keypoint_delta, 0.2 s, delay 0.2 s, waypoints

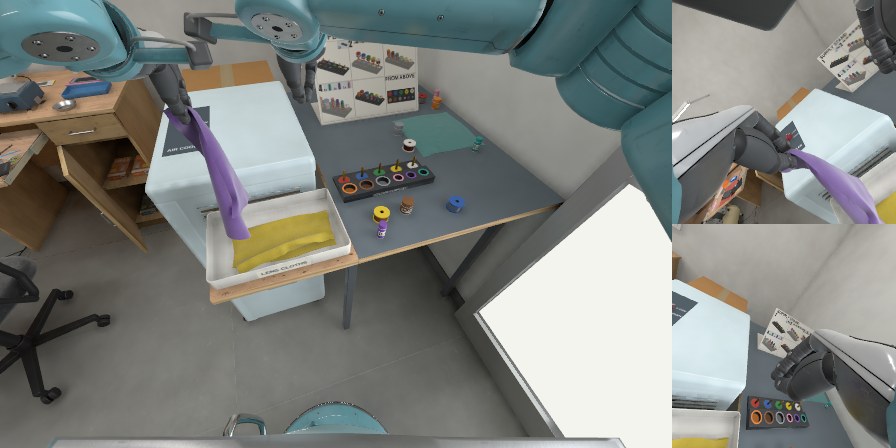R -59 186 431, -9 95 29, 16 -27 95, 0, tips 12 43 122, 22 50 125, 4 52 125. L -232 186 377, -9 96 28, 29 29 -91, 0, tips 14 -38 125, 20 -50 126, 5 -48 125. Base. Head 0 50. Camera 518, 0 77 64, 100 0 0

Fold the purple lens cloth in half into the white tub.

R499500500501501499500501499t500499500i501500500m500498499 L499499500501501500501501500t503480493i499513495m500505498 B500500500 E499500
